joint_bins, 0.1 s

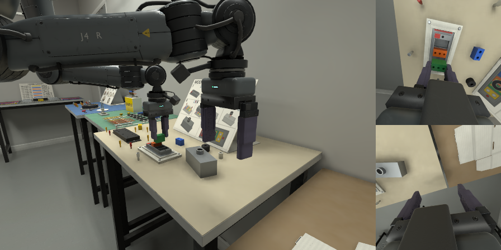R joints -21 -8 24 123 6 -101 -23, 268 -369 155, 0 0 -100, -14 -99 0, 94. L joints 0 1 -47 92 15 -91 122, 319 -17 78, 0 1 -100, 100 0 0, 35. Torso joints 670. Base. Camera 2 -600 280, 59 77 -25, 79 -61 -2

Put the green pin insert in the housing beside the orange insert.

128 128 128 128 128 128 128 255 128 128 128 128 128 128 128 0 128 128 128 128
